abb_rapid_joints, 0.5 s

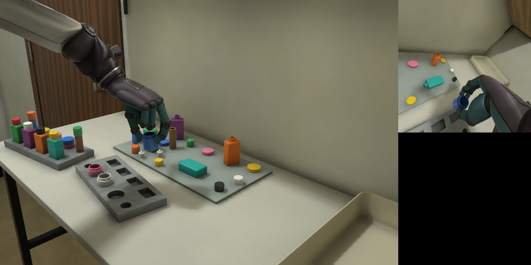R joints -60 17 -54 108 -34 49 90, 503 -17 137, 6 -7 -100, 49 -87 9, 26, tips 15 25 124, 24 66 126, 7 66 125, -10 42 57, -22 42 51. Torso joints 631. Base. Camera 32 -572 430, 70 61 -37, 66 -75 1
MoveAbsJ [-60.0,17.3,-54.2,108.4,-33.8,49.5,89.8], vmax, fine, tool0;
g_MoveTo 26.2;
Set_thumb [15.0,25.1,124.1];
Set_index [24.2,66.1,125.8];
Set_middle [6.6,66.5,125.1];
Set_ring [-10.4,42.2,56.6];
Set_little [-21.8,41.9,51.4];
Set_torso [631.3];
Set_base [0.0,0.0,0.0];

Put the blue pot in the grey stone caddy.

MoveAbsJ [-75.5,12.6,-56.2,127.7,-50.2,47.0,115.7], vmax, fine, tool0;
g_MoveTo 11.2;
Set_thumb [16.7,39.7,120.4];
Set_index [22.7,57.2,123.6];
Set_middle [6.4,59.8,122.9];
Set_ring [-10.6,42.4,56.4];
Set_little [-21.1,41.0,52.0];
Set_base [0.0,0.1,0.0];
